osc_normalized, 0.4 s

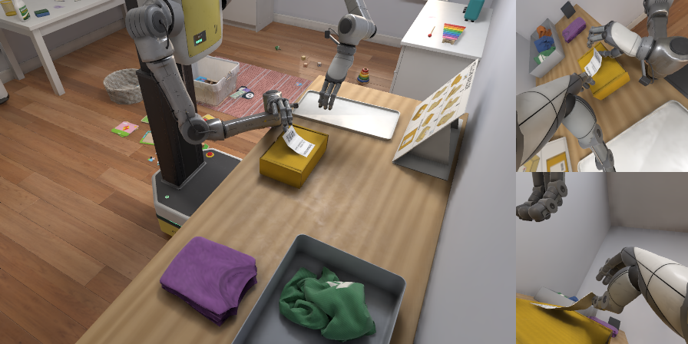R 553 -150 904, 59 -74 -32, 12 -31 94, 32, tips 14 26 134, 26 74 135, 7 74 135, -11 44 71. L 627 80 940, 0 28 -96, 1 96 28, 104, tips 6 39 115, 25 -142 112, 6 -143 112, -11 -143 108. Base. Camera 963 -1081 1633, -36 64 -68, 87 49 0

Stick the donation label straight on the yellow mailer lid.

[0.000, 0.002, 0.002, 0.000, 0.000, 0.000, 0.36, 0.001, -0.007, 0.000, 0.000, 0.000, 0.000, 0.000, 0.000, 0.000, 0.000, 0.000, 0.000, 0.002, -0.159, -0.047, 0.000, 0.000, 0.000, -1.00, 0.005, -0.044, 0.033, 0.000, 0.051, 0.052, 0.000, 0.058, 0.052, 0.000, 0.050, 0.052, 0.000, 0.000, 0.000]
